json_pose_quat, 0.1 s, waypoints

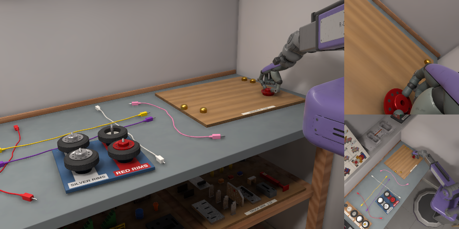R 642 -325 21, 0 0 -100, 100 -10 0, 8, tips 18 27 104, 18 67 105, 7 34 80, -9 30 73, -17 31 65. Base. Camera -196 693 447, 77 -52 -37, -57 -82 -3
{"arm": {"position": [0.642, -0.325, 0.021], "rotation": [0.000, 0.740, 0.673, 0.000], "gripper": 0.008, "thumb": [0.018, 0.027, 0.104], "index": [0.018, 0.067, 0.105], "middle": [0.007, 0.034, 0.080], "ring": [-0.009, 0.030, 0.073], "little": [-0.017, 0.031, 0.065]}, "base": [0.000, 0.000, 0.000]}

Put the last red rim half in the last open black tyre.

{"arm": {"position": [0.642, -0.324, 0.022], "rotation": [-0.001, 0.738, 0.675, -0.001], "gripper": 0.006, "thumb": [0.017, 0.029, 0.103], "index": [0.018, 0.064, 0.105], "middle": [0.007, 0.033, 0.078], "ring": [-0.009, 0.030, 0.070], "little": [-0.017, 0.031, 0.064]}}
